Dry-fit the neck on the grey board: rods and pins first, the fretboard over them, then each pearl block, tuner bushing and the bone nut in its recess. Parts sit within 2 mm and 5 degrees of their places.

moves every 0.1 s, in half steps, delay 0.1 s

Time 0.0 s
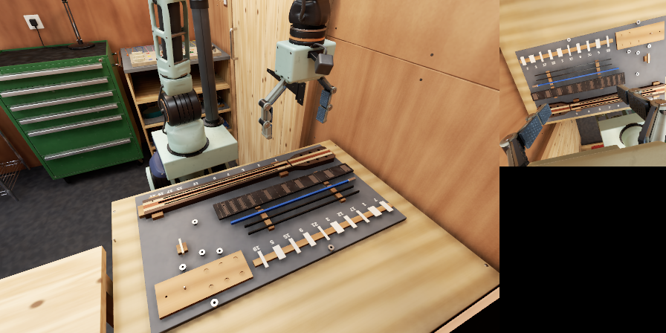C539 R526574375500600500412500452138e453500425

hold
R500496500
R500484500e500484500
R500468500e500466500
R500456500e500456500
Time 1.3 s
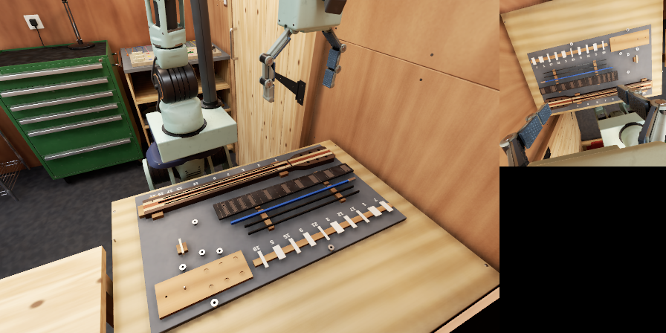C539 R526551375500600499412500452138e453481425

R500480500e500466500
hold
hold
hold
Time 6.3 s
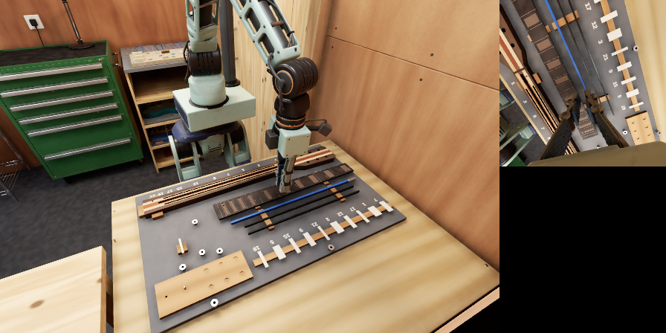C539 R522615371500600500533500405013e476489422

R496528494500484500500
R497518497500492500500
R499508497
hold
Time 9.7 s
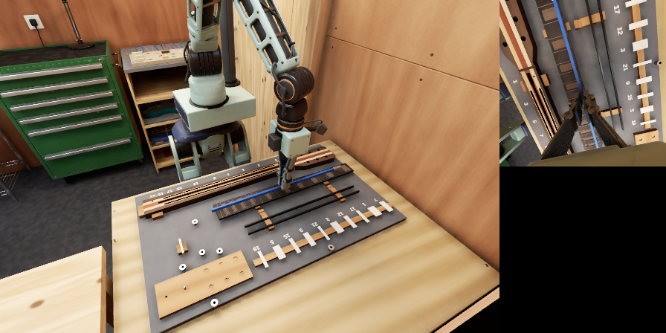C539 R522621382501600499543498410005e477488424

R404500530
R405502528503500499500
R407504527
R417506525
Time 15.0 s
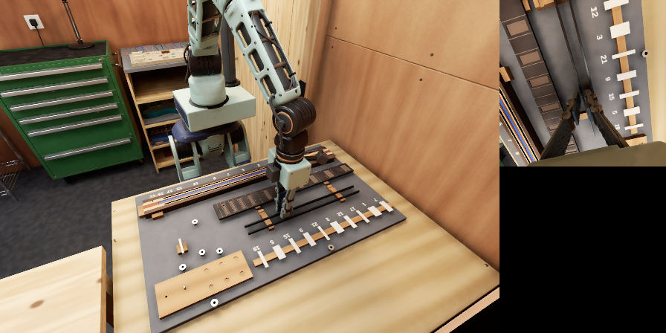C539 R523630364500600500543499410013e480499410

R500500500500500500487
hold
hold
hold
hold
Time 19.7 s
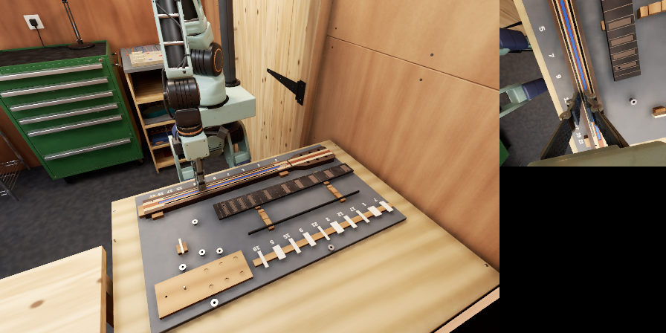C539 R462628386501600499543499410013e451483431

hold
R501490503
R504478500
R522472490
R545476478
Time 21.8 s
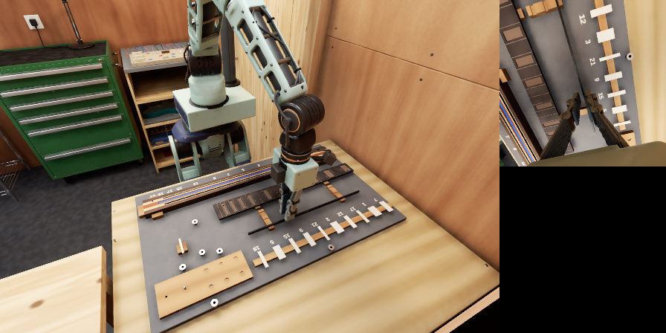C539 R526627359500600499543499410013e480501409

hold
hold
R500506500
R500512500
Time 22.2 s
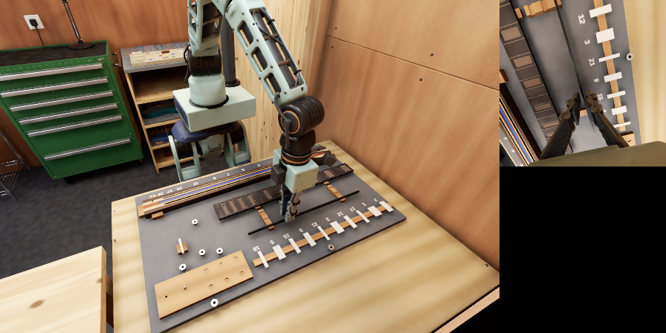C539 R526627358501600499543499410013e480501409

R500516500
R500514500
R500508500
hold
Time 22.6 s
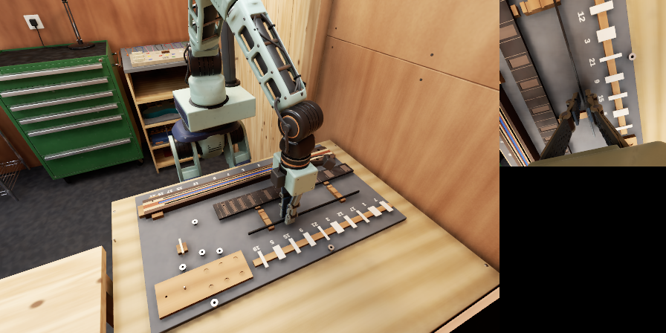C539 R526630358501600499543499410013e481502408

hold
R500500500500500500487
hold
hold
hold
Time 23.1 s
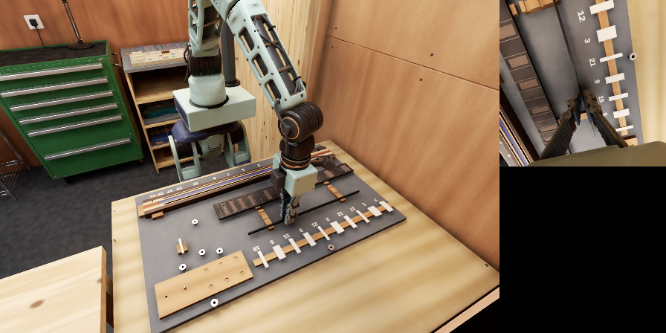C539 R526630358501600499543499410005e481502408

hold
hold
R500498500
R500488500
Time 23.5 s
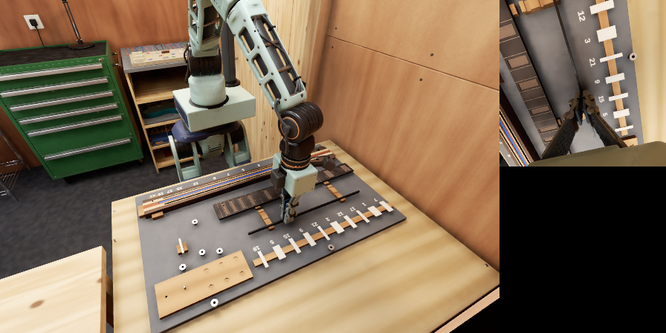C539 R526630358501600499543499410003e481502408

R497476501
R481468509
R460468515
R439474523
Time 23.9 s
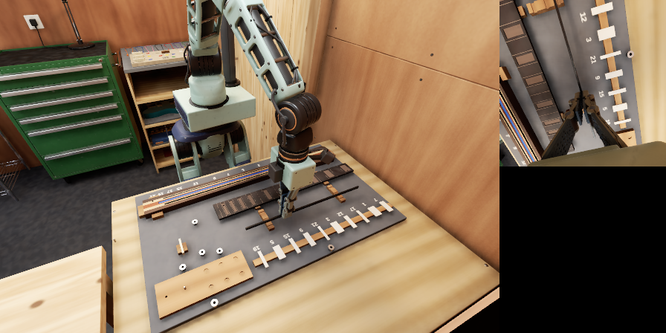C539 R523625359501600499543499410003e479499410

R422484529503500499500
R411492533
R410498535
R408500536
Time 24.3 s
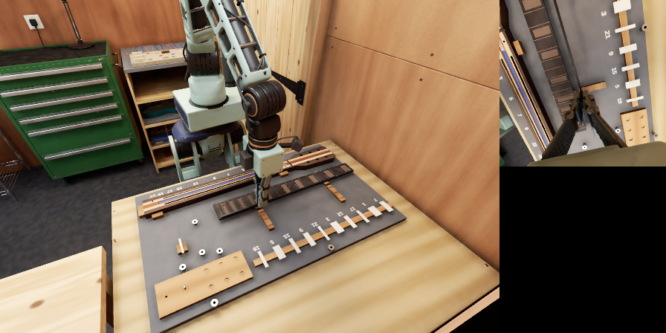C539 R506622366502600499543499410003e470492417

R408500536503500499500
R408500536
R408502534
R413504534500500500500
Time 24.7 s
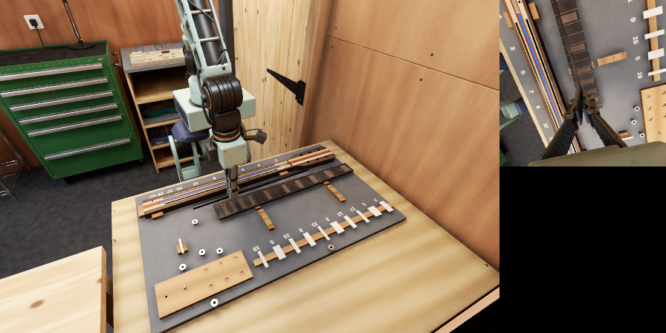C539 R486622373502600500543499410003e460486424

R418506532
R429508528502500501500
R445512521
R464514512
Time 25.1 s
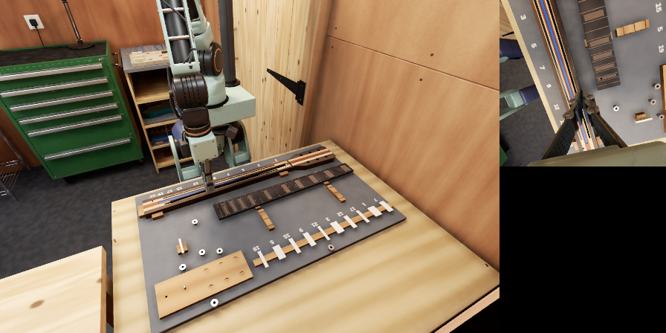C539 R469624380503600500543499410003e452483429

R482514507500500500500
R492510503
hold
hold
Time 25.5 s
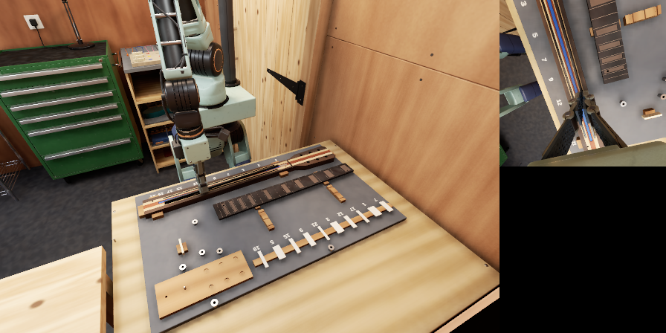C539 R465626381503600500543499410003e450484429

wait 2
R500504500
R501508498
R500506500
R499504502
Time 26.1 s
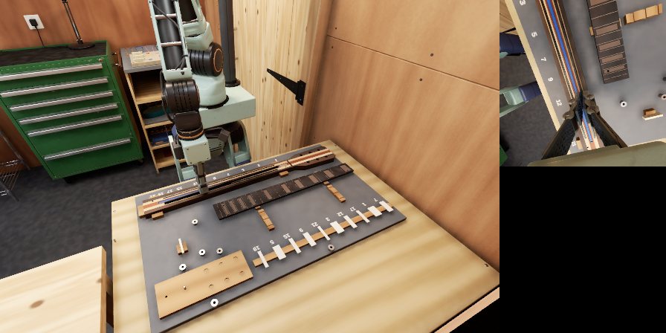C539 R465627381503600500543499410003e450484428

R497504501
R498504499499500502500
R499504497
R500502500498500504500
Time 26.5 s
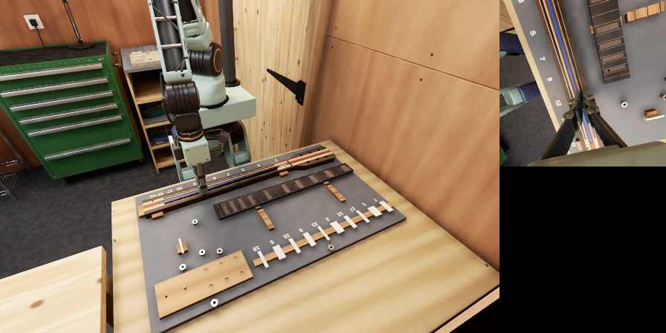C539 R465628381502600500543499410003e450485427

hold
hold
R500500500500500500510
R500500500500500500507
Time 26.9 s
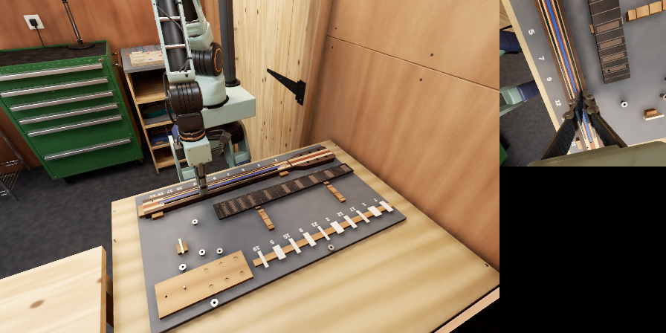C539 R465628381501600499543499410003e451484427

hold
hold
hold
hold
R501490498
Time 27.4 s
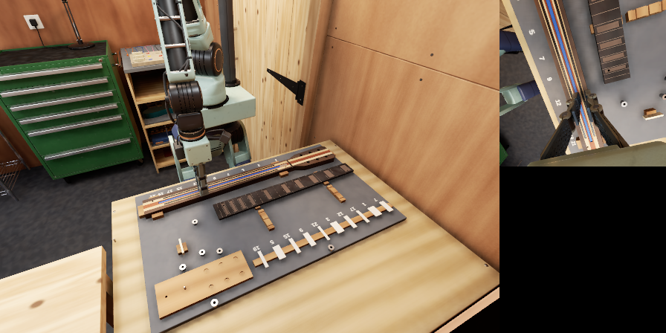C539 R465628381501600499543499410013e451484428

R497478497
R481472487
R460472476
R439480464
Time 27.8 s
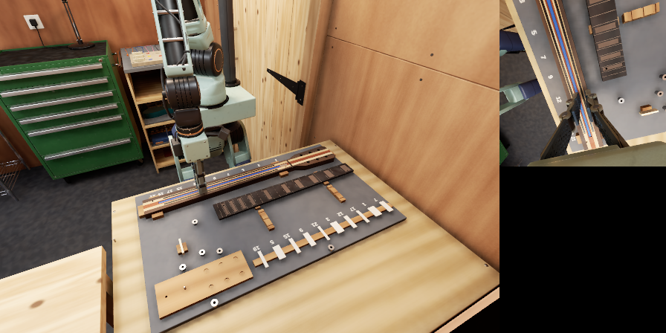C539 R463624380500600499543499410013e451483430

R424488455
R415496449
R412500448
R412502448
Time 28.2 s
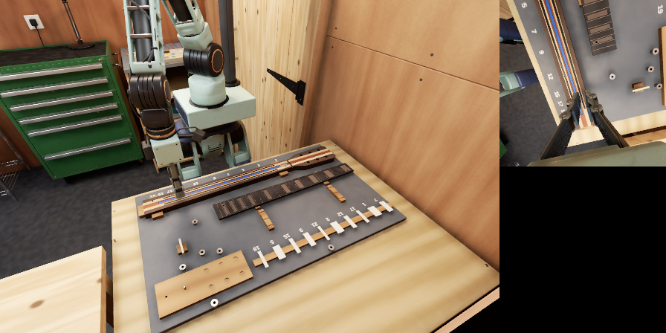C539 R448621371501600499543499410013e443485429

R412502448499500502500
R417504450
R421506452
R431510459
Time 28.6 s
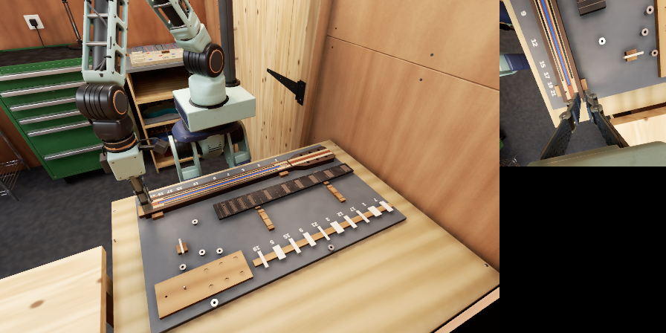C539 R429621360501600500543500410013e434491423

R447512468
R466514478
R481514487
hold
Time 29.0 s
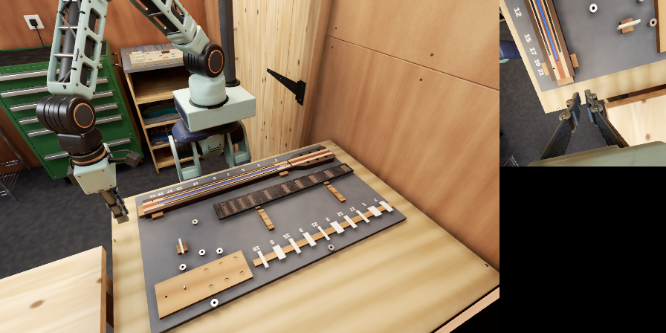C539 R417624352501600500543500410013e428497418

R498502499
hold
R500500500
R497500497
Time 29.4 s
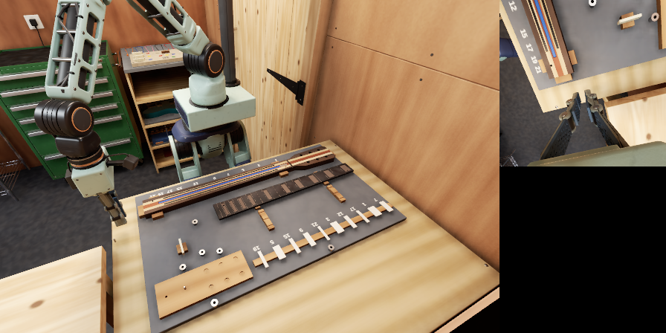C539 R416625352500600499543499410013e427498418

R491504476
R482508457
R482510457
R488514468
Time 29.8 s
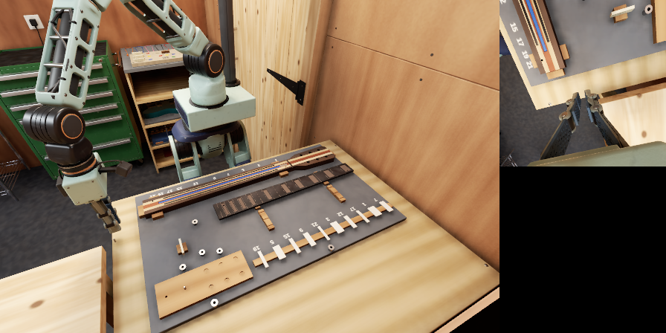C539 R413626346500600500543500410013e426501415

R494532484
R498550495
R500540500
R500516500
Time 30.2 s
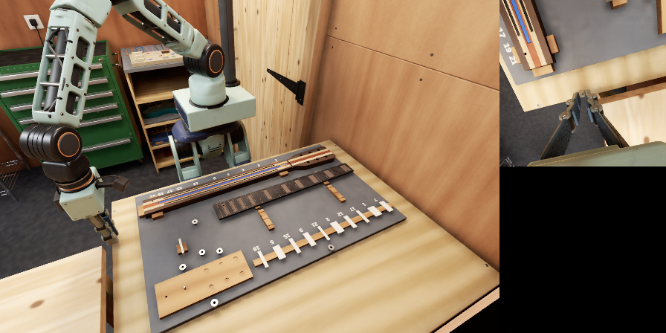C539 R412634343500600500543500410013e424507410

R500502500
R500500500499500502487
hold
hold
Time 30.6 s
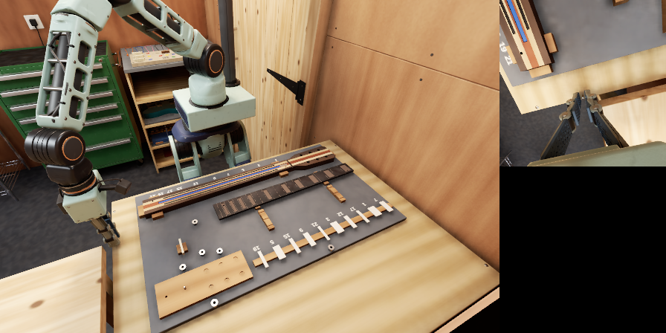C539 R412635343500600499543500410008e424508409

hold
hold
hold
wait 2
R500484500
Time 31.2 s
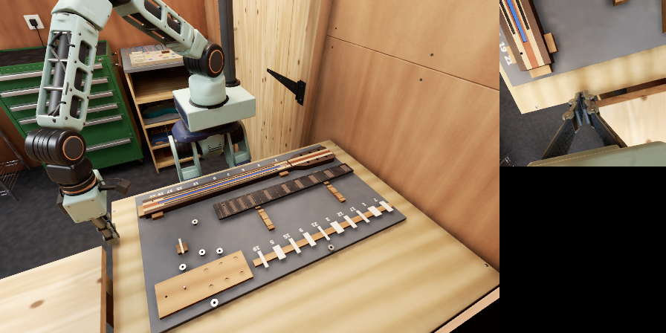C539 R412635343500600499543500410003e424508409

R500466500
R501454503
R504450506
R518460530
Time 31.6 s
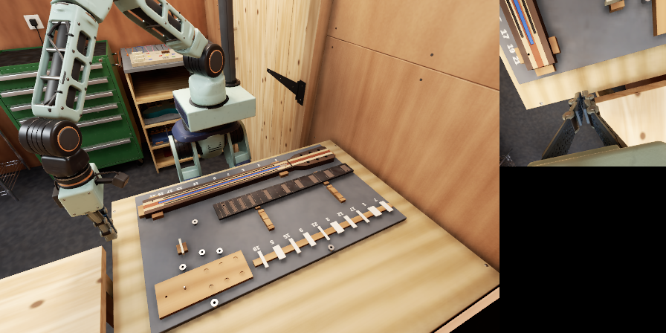C539 R412628343499600499543499410003e425504412

R532474556
R542488569
R545496572
R543502571
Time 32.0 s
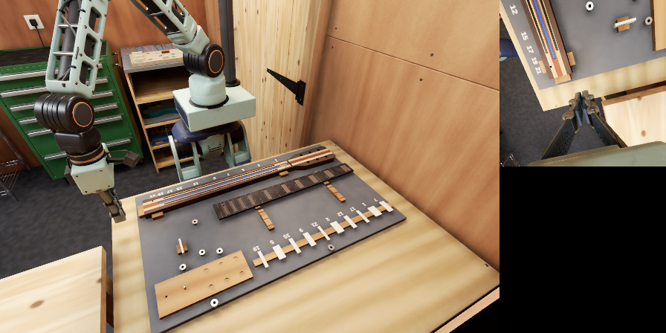C539 R418622353499600499543499410003e429495420

R540504568
R534506557
R528510545
R518514530
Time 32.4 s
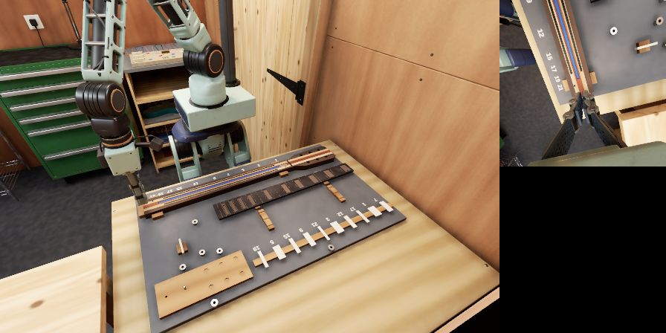C539 R427623367499600499543499410003e434488427

R510514517
hold
hold
hold
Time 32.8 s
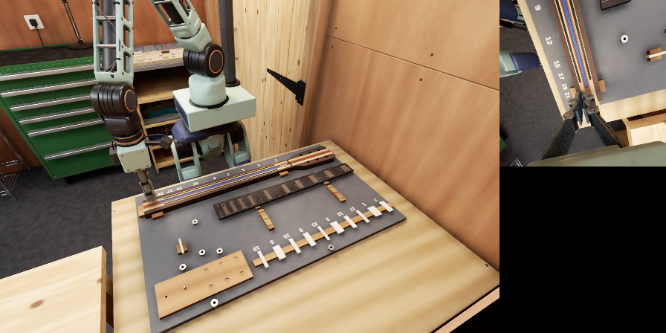C539 R429625372499600499543500410003e435488428

hold
R500504500
R500508500
R500510500
R500508500
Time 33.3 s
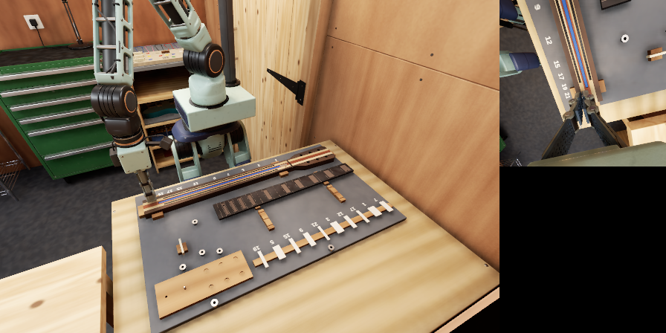C539 R429626372500600499543500410003e435488427

hold
R500504500
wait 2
R500510500
R500516500
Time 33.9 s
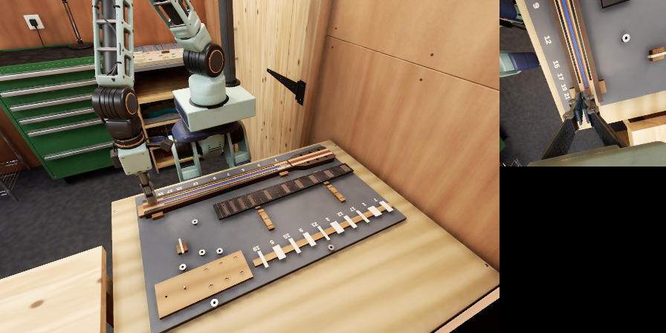C539 R429627372499600499543500410003e435488427

R500520500
R499524502
hold
hold
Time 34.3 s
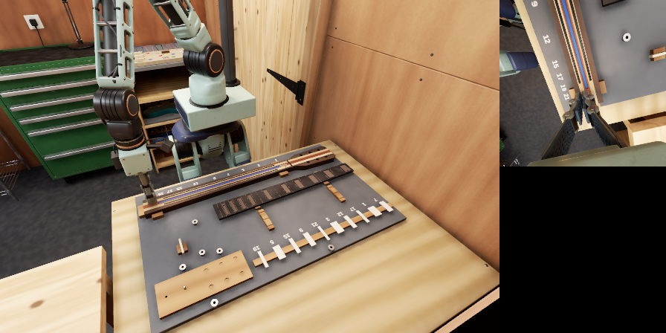C539 R429628372499600499543499410003e435489426

R501510503
R502502501
hold
R502500501500500500510
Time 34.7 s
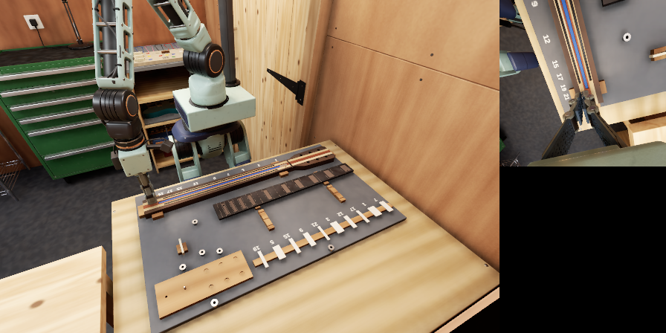C539 R429628371500600499543499410003e435489426

R500500500500500500506
R499502502
hold
R499500502
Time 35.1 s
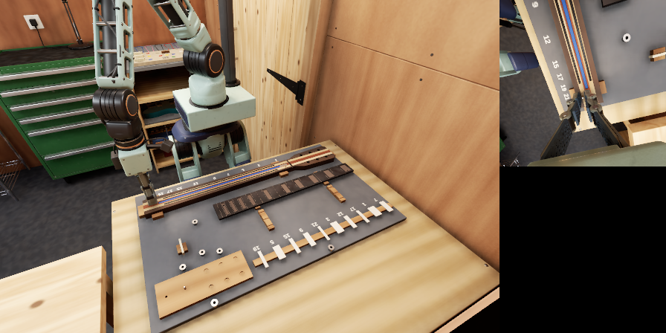C539 R429628372500600499543499410012e435489426

R500492500
R500482500
R501480498
R500486500
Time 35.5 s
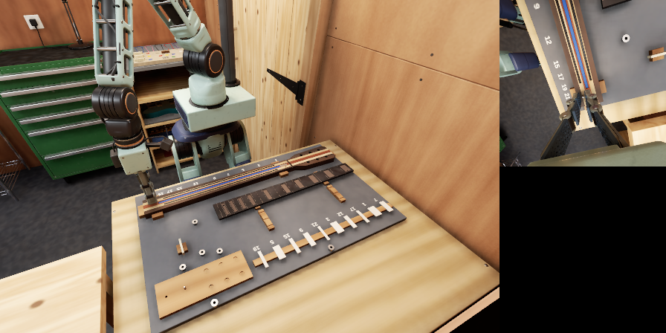C539 R429626372500600499543500410012e435488427

R500494500
hold
hold
R500500500500500500488
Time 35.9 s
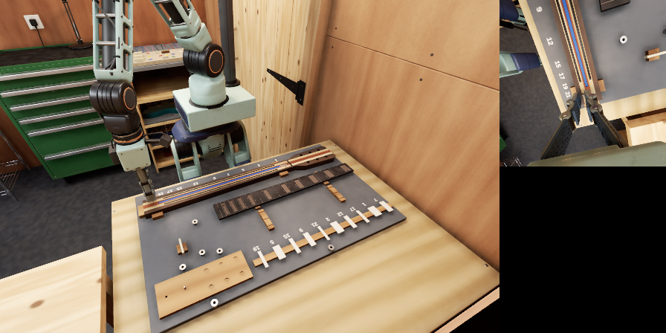C539 R429624372500600499543500410012e436487429

hold
hold
hold
hold
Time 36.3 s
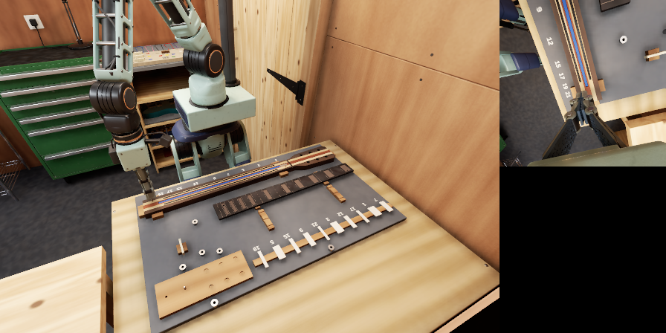C539 R429624372500600499543500410000e436487429

R500506500
R500514500
R500516500
R500514500
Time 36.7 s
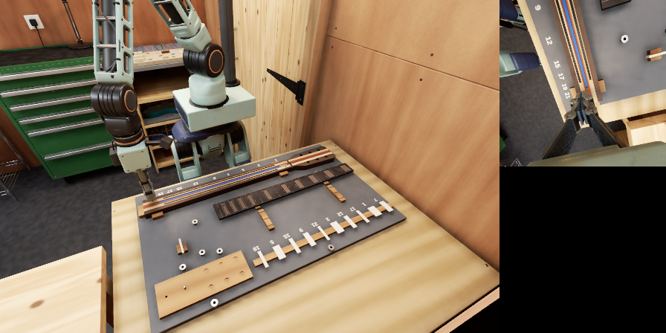C539 R429626372500600499543500410000e435488428

R500518500
R500522500
R500528500
R501532503
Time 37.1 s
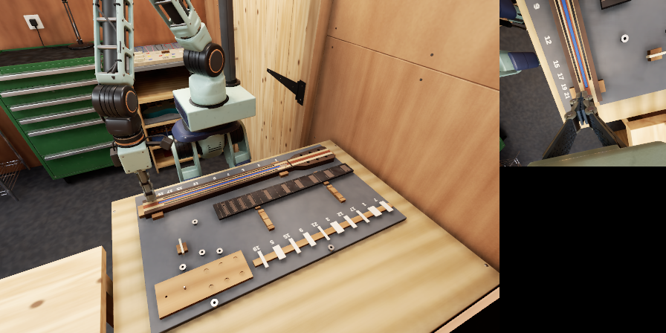C539 R429626371499600499544499410000e435488427

R501534503
R501536503
hold
hold
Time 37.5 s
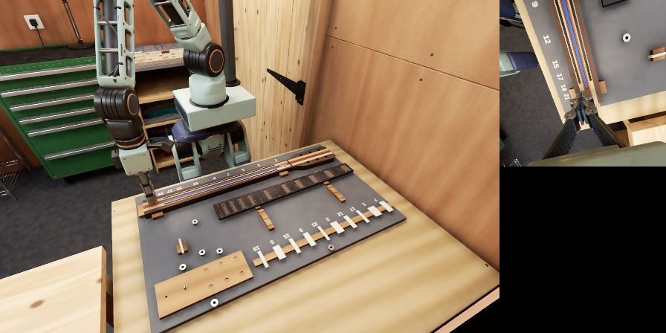C539 R429628372499600498543499410000e435489426

R500514500
R500500500
R500486500
R503474497500500500510
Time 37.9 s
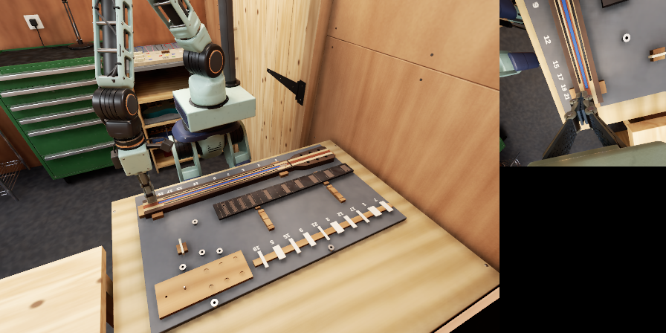C539 R429627372500600499543500410000e435489426

R515470480500500500513
R528476462
R543484442
R554492432
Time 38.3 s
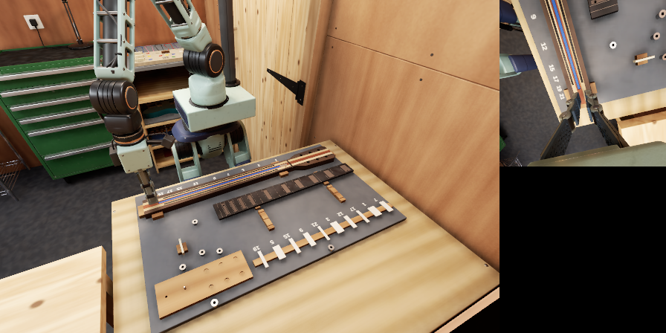C539 R434621366500600499543500410013e437487427

R559496426
R560500424
R561500422
R561502422
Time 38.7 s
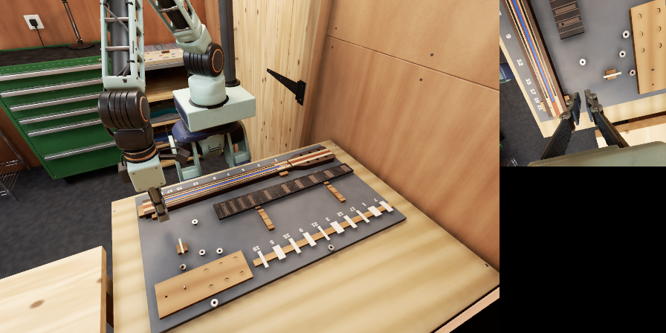C539 R447621350499600500543500410013e441493418

R562502420
R561502422
R559506426
R557510431
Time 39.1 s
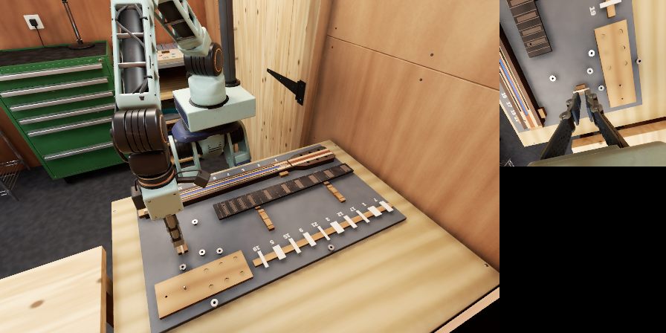C539 R460621333500600500543500410013e447501406

R548514440
R536516453
R522516470
R512516483
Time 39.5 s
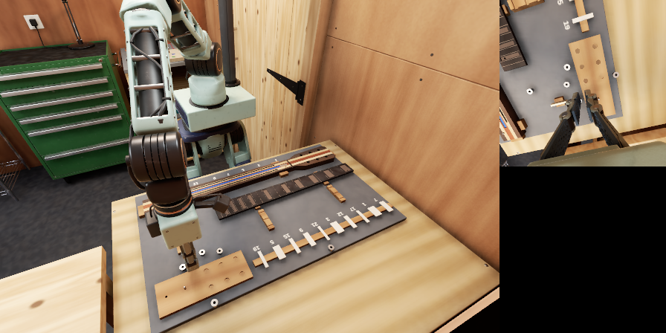C539 R469624321500600500543500410013e452511397

R505510493
hold
hold
hold
